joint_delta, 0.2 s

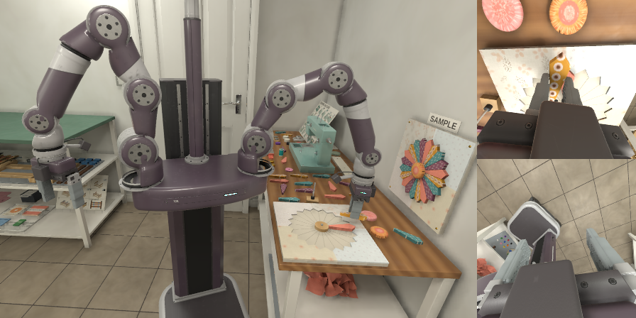R joints 81 -10 19 139 0 33 -48, 93 -393 196, 0 -1 -100, -56 -83 0, 94. L joints 65 24 32 99 0 25 -6, 215 515 71, 0 0 -100, 85 -53 0, 25. Torso joints 677. Base. Camera 801 -123 576, -88 29 -38, 30 95 3

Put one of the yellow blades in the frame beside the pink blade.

R500500500500500501499500 L446481522534516464504494
